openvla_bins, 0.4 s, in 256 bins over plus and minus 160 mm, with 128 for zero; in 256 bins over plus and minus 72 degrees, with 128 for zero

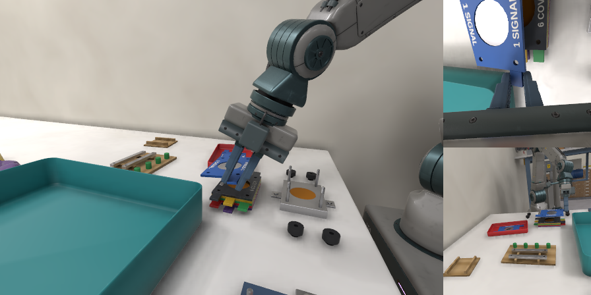R 22 55 371, -38 85 37, 87 46 -17, 17. Base. Camera 231, 2 -96 -28

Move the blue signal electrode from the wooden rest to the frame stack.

133 155 126 128 128 128 0 128 128 128
